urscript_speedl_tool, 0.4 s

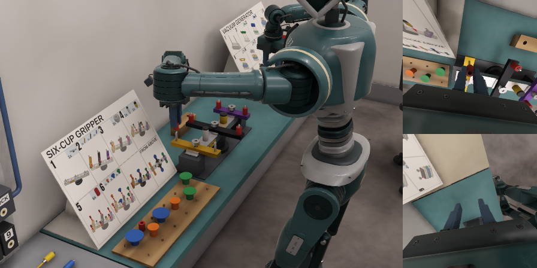R 260 855 1947, 1 100 0, 79 0 -61, 39. L -85 873 1572, 0 100 -1, 47 0 88, 16. Base. Camera 1027, 0 50 86, 100 0 0

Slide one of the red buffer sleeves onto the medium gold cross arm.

speedl(in_tool([0.000, 0.000, 0.000, 0.00, 0.00, 0.00]), a=5) # right
rq_move(165) # right
speedl(in_tool([-0.003, 0.000, 0.013, 0.00, 0.00, 0.00]), a=5) # left
rq_move(255) # left
set_base([0.000, 0.000, 0.000])
